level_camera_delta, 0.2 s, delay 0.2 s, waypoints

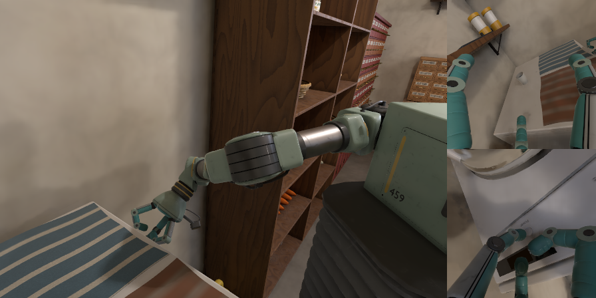R -181 506 536, -55 63 -54, -14 -71 -69, 9, tips 0 0 146, 16 10 109, -17 9 108. L 71 181 44, -91 7 40, 41 5 91, 142, tips 0 82 147, 71 -41 147, -71 -41 147. Camera 1274, 2 39 92, 100 -6 0

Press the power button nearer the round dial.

R490502487500501500501t500500500i500500500m500500500 L500500500500500500500
